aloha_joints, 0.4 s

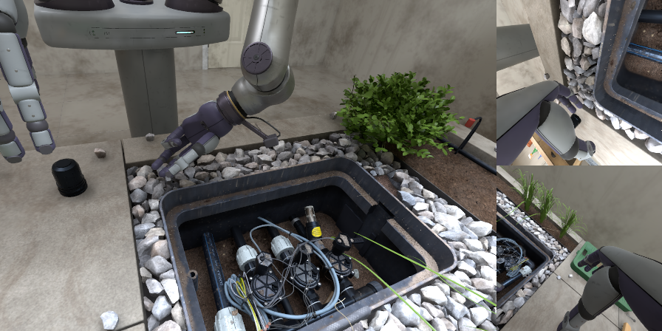R joints 6 35 101 107 -13 -124, 558 -239 816, 0 0 -100, 100 0 0, 106, tips 16 -12 136, 28 115 137, 5 116 138, -18 116 134. L joints -10 79 74 42 48 122, 488 -90 633, 28 -88 -38, 82 2 57, 68, tips 17 -9 136, 26 -93 138, 6 -94 138, -11 -31 88. Camera 875 -184 967, -63 45 -63, 50 86 11
[-0.182, 1.371, 1.298, 0.731, 0.831, 2.121, 0.64, 0.017, -0.009, 0.136, 0.026, -0.093, 0.138, 0.006, -0.094, 0.138, -0.011, -0.031, 0.088, 0.097, 0.608, 1.770, 1.869, -0.227, -2.170, 1.00, 0.016, -0.012, 0.136, 0.028, 0.115, 0.137, 0.005, 0.116, 0.138, -0.018, 0.116, 0.134]

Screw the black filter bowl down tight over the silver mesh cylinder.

[-0.196, 1.425, 1.342, 0.993, 0.868, 2.152, 0.65, 0.017, -0.009, 0.136, 0.026, -0.094, 0.138, 0.005, -0.094, 0.138, -0.011, -0.031, 0.088, 0.097, 0.608, 1.770, 1.868, -0.226, -2.169, 1.00, 0.016, -0.012, 0.136, 0.028, 0.115, 0.137, 0.005, 0.116, 0.138, -0.018, 0.116, 0.134]
